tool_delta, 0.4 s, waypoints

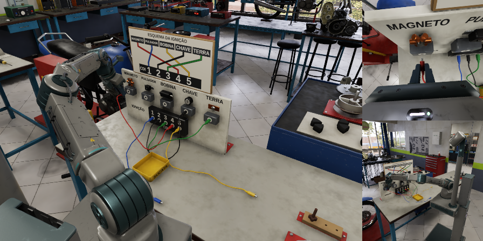R -292 529 1090, 26 89 37, 82 0 -58, 11. Base. Camera 714, -1 54 84, 100 1 0

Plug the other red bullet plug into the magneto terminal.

R521502512500500500489 B500500500
